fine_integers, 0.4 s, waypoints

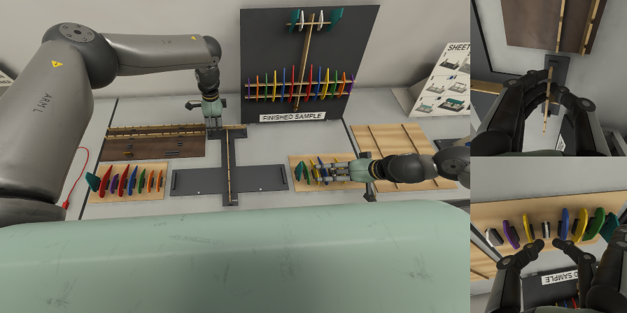R 341 -414 55, 34 14 -93, -5 99 14, 12, tips 0 -16 145, 23 101 130, 0 14 146, -23 102 130. L 571 52 67, -14 0 -99, 99 0 -14, 0, tips 0 9 144, 23 -7 147, 0 -7 146, -23 -7 146. Base. Camera 117 -6 682, 45 -3 -89, -6 -100 0
34126,-41358,5522,-339,27881,2016,1201,0,-1612,14462,2303,10138,13035,0,1359,14629,-2303,10200,12979,57089,5195,6727,-21463,-21553,1506,0,0,882,14422,2303,-676,14662,0,-717,14610,-2303,-730,14638,0,0,0

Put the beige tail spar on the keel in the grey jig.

34070,-41392,5581,-338,27880,2014,1237,0,-1663,14492,2303,10294,12884,0,1341,14661,-2303,10295,12887,57086,5270,5635,-21455,-21555,1505,31,0,-1096,13320,2303,523,14150,0,378,14137,-2303,447,14138,-8,-43,-2
